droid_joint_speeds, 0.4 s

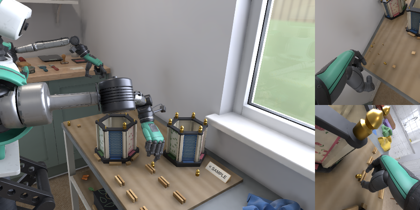R joints 102 13 -118 72 85 -99 134, 530 -137 67, -20 -4 -98, 17 -99 0, 16, tips 15 25 125, 15 68 126, 7 43 74, -10 40 66, -21 39 59. L joints 123 94 -107 104 102 -64 -21, 470 423 239, -1 1 -100, -87 49 1, 22, tips 17 -21 106, 17 -73 108, 6 -43 74, -10 -40 66, -21 -39 60. Torso joints 232. Base. Camera 119 -873 637, 46 80 -38, 87 -48 4

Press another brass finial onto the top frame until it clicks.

[-0.02, -0.01, 0.00, -0.02, -0.01, 0.01, -0.01, 0.84, 0.000, 0.000, 0.000, 0.000, 0.000, 0.000, 0.000, 0.000, 0.000, 0.000, 0.000, 0.000, 0.000, 0.000, 0.000, 0.00, 0.00, 0.00, 0.00, 0.00, 0.00, 0.00, 0.77, 0.000, 0.000, 0.000, 0.000, 0.000, 0.000, 0.000, 0.000, 0.000, 0.000, 0.000, 0.000, 0.000, 0.000, 0.000, 0.000, 0.000, 0.000, 0.000]
